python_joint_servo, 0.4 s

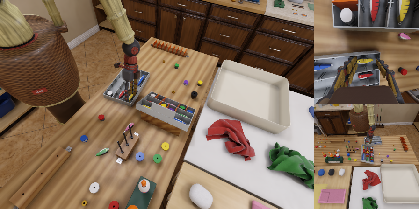R joints -62 35 44 83 -34 26 49, 331 416 36, 18 -19 -97, 68 -69 26, 66. Torso joints 420. Base. Camera 880 291 707, -52 29 -81, 43 90 5
arm.servo_j([-1.079, 0.613, 0.760, 1.452, -0.588, 0.462, 0.849])
arm.gripper.move(0.066)
torso.move(0.420)
base.move(0.000, 0.000, 0.000)

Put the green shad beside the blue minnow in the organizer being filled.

arm.servo_j([-1.056, 0.532, 0.727, 1.536, -0.493, 0.447, 0.735])
arm.gripper.move(0.081)
